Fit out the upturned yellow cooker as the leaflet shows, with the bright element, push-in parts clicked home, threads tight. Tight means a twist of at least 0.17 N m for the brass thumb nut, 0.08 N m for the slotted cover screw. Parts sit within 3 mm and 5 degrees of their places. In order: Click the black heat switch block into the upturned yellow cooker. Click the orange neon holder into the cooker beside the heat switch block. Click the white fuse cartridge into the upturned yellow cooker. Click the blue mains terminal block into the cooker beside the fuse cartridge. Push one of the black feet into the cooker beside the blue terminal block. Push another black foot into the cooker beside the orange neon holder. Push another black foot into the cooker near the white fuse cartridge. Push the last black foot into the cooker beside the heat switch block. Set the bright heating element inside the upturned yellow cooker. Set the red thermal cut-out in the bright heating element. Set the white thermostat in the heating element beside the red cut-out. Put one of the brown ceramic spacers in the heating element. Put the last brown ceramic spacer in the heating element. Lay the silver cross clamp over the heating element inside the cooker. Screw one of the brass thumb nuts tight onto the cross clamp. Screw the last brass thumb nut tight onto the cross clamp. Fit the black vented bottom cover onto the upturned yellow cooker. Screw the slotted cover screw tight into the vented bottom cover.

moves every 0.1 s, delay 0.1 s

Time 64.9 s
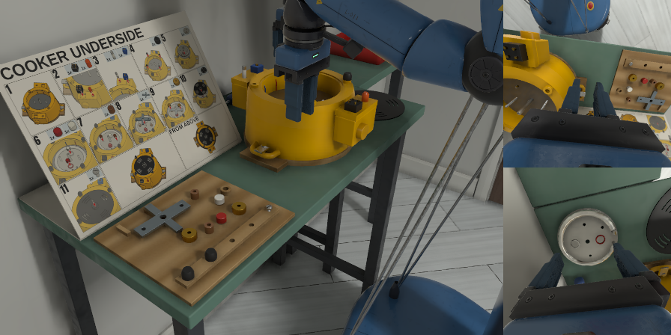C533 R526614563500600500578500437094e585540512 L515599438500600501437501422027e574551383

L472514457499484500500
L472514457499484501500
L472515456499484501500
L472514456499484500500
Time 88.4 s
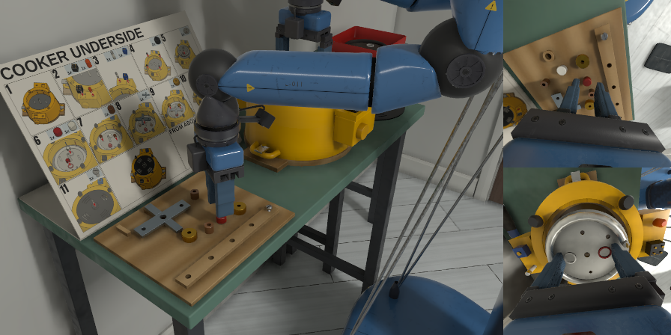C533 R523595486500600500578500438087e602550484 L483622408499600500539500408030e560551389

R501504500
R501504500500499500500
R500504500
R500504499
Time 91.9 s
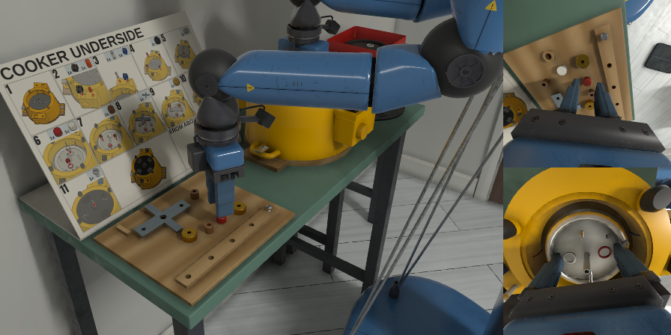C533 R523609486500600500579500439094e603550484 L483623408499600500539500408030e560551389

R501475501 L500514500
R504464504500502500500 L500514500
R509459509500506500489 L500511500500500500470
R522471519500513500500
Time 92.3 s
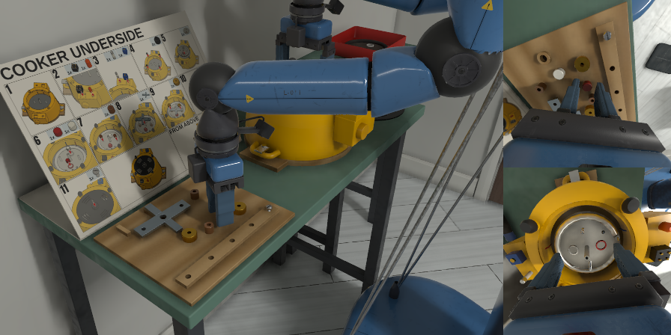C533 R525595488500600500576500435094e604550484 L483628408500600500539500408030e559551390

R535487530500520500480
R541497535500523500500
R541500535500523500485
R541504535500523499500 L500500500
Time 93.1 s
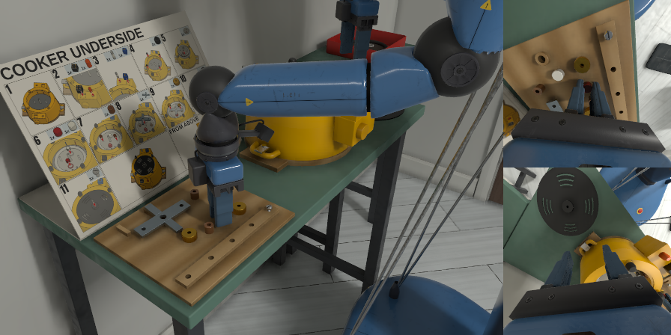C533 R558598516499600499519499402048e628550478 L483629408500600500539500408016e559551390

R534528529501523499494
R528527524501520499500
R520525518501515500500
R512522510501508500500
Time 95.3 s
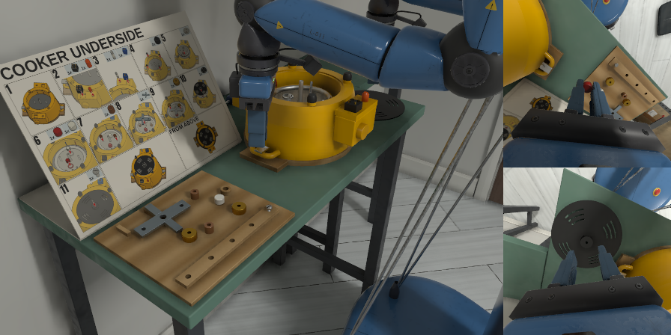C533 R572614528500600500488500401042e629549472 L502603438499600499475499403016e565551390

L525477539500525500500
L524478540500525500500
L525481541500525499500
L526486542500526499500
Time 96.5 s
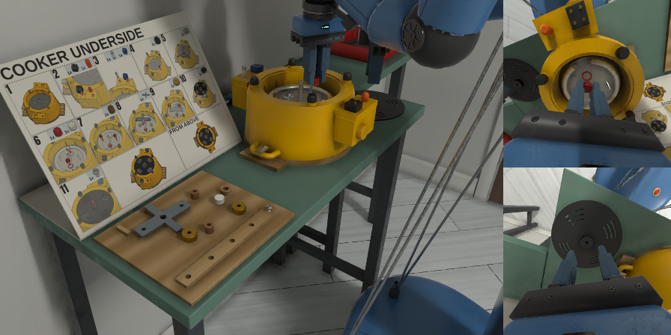C533 R572614528500600500488500401042e629549472 L529599481500600500408500461016e560548408

L500517499
L500511500
hold
hold
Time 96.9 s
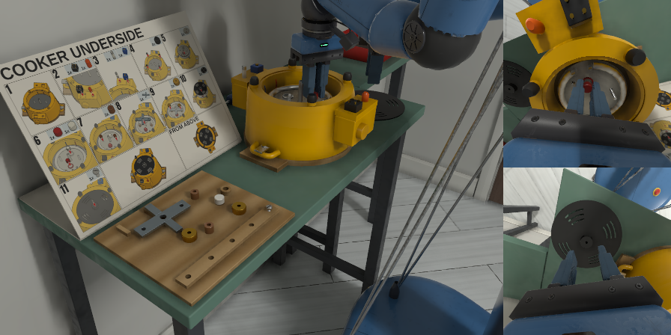C533 R572614528500600500488500401042e629549472 L529606481500600500408500461016e560548407

hold
hold
L499503500
L499505500
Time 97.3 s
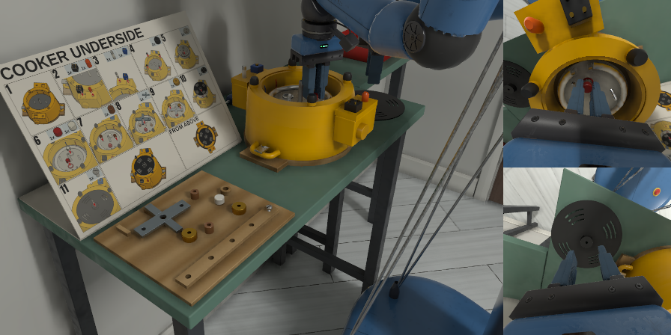C533 R572614528500600500488500401042e629549472 L529606481500600500408500461016e560548407

L500506500
L500506500
L500504500
hold
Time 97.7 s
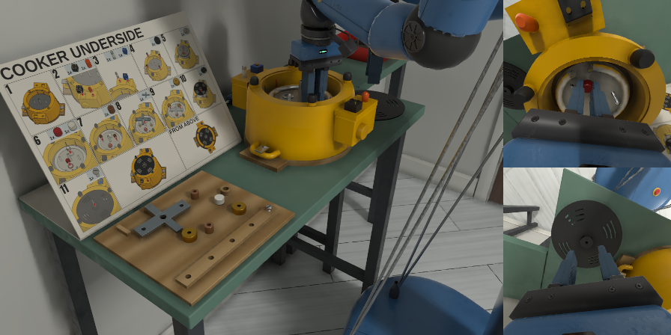C533 R572614528500600500488500401042e629549472 L529608481500600500408500461016e560548407

hold
L500501500500500499500
L500500500500500499510
hold
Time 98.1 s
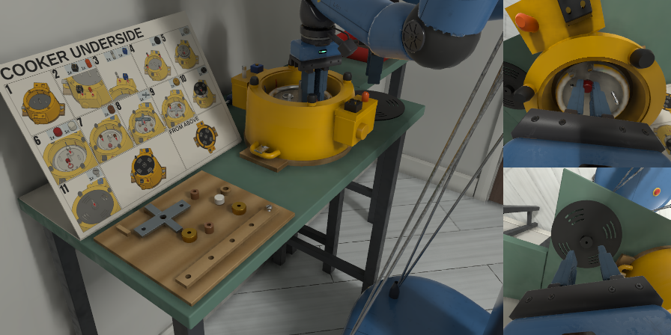C533 R572614528500600500488500401042e629549472 L529608481500600500408501461016e560548408

hold
hold
hold
L500500500
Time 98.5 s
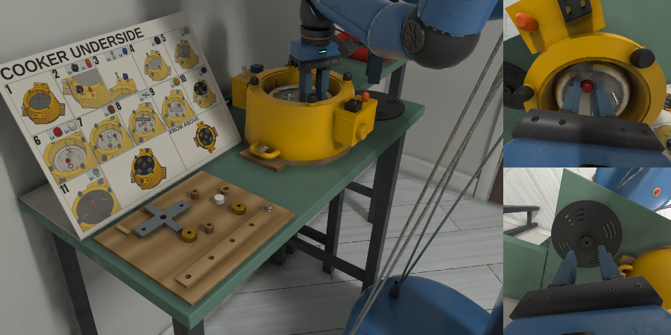C533 R572614528500600500488500401042e629549472 L529608481500600500408501461026e560548408

L500498500
L500488500
L499476499
L495465494500502500500
L489462486500505500500
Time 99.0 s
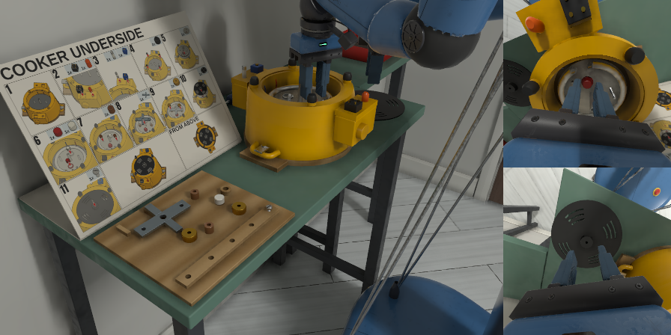C533 R572614528500600500488500401042e629549472 L528599480500600501407501462026e560548407

L480474474500509500500
L472489463500513500500
L468501458499515500500
L468508459499515501500
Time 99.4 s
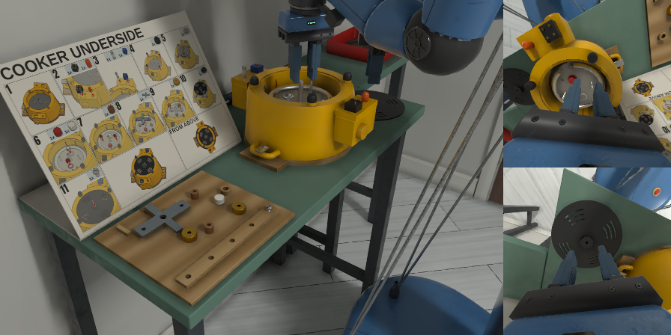C533 R572614528500600500488500401042e629549472 L517592466501600501402501479026e560550401

L469515460500514501500
L470520461500514500503
L470523462499515500500
L470524462499515501500
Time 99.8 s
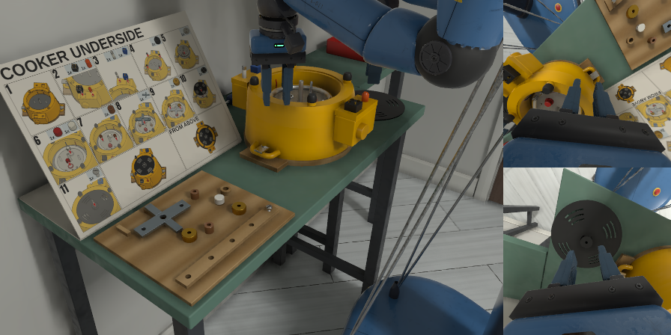C533 R572614528500600500488500401042e629549472 L505598451501600501400501498028e561550395

L470524462500515501500
L471524462500515501500
L471524462499515501500
L472524464499514501500
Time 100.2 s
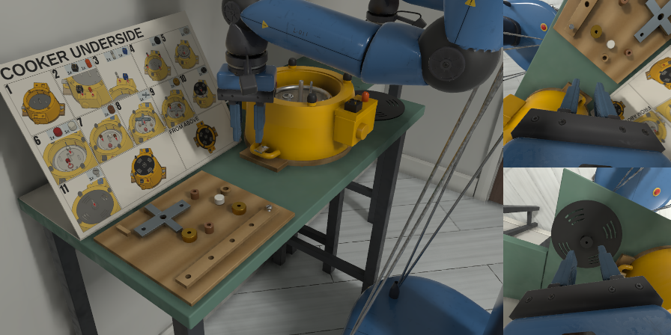C533 R572614528500600500488500401042e629549472 L490610432501600500403500524029e559550393

L476523470500512501500
L482521477500510501500
L490520486
L496517494
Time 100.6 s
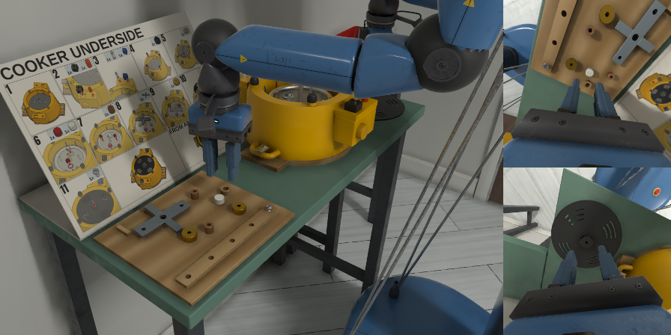C533 R572614528500600500488500401042e629549472 L482619422500600501407500537029e556550393

L498510499499500500500
L499503500
hold
hold
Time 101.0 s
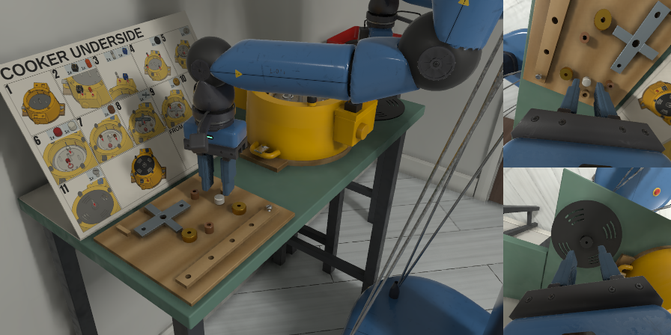C533 R572614528500600500488500401042e629549472 L482622422500600500407500538029e555550393

L501508500
L501515500
L501514500
L500510500
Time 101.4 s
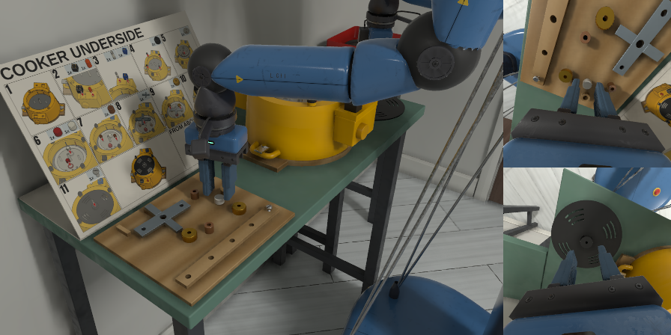C533 R572614528500600500488500401042e629549472 L482627422500600500407500537029e554550393

L500505500
hold
hold
L500500500500500500471
hold
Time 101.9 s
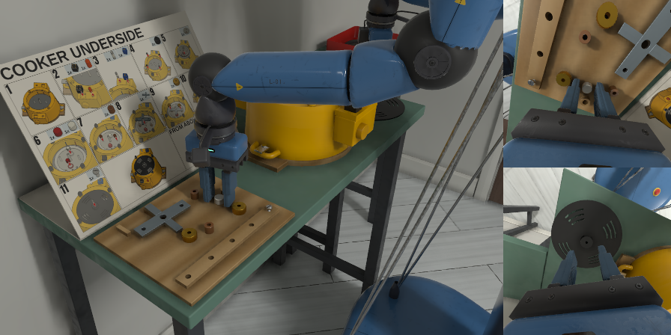C533 R572614528500600500488500401042e629549472 L482629422500600500407500537029e554550393

hold
hold
hold
hold
hold
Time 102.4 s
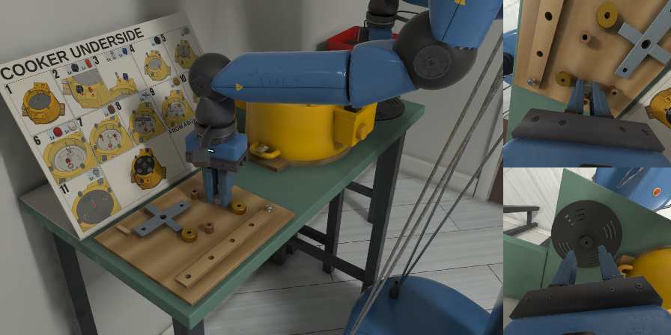C533 R572614528500600500488500401042e629549472 L482629422500600500407500537016e554550393

hold
L500495500
L501489501500501500500
L503479506500504500500
L507470513500508500500
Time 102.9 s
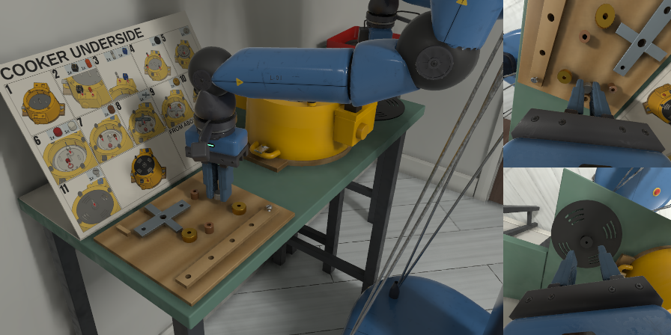C533 R572614528500600500488500401042e629549472 L482624423500600500408500540016e555550393

L513469525500516500500
L518472535500523500500
L520473540500525499500
L520474541500525499500
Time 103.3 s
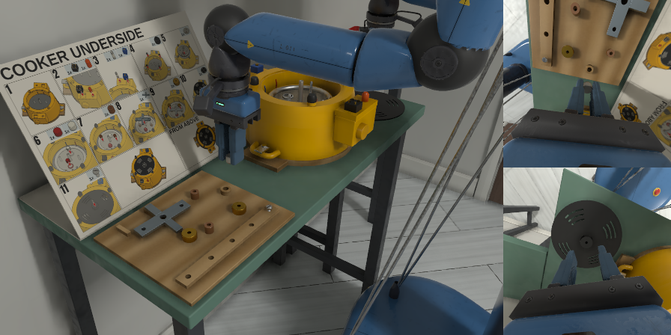C533 R572614528500600500488500401042e629549472 L489610437500600499425500566016e557550394

L519474540501525500500
L519473540501526500500
L520475541500526499500
L521479543500526499500
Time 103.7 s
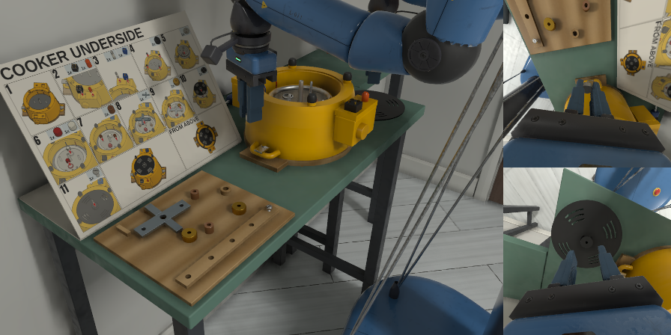C533 R572614528500600500488500401042e629549472 L498599455500600499456500590016e556549400

L521484544501526500500
L522490545501525500500
L523494546500526499500
L523495546500526499500
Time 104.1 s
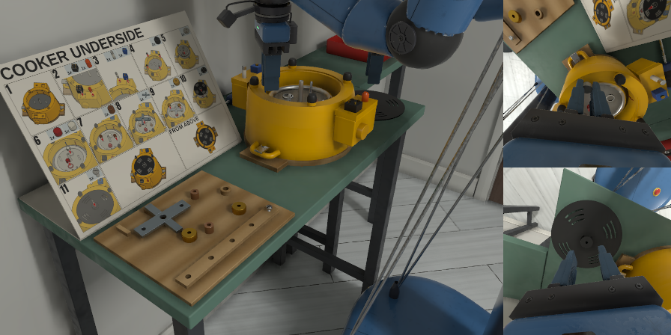C533 R572614528500600500488500401042e629549472 L510594477500600499500501600016e553547410

L521496542501523500500
L518499537501520500500
L512509524500513500500
L505519510500505500500
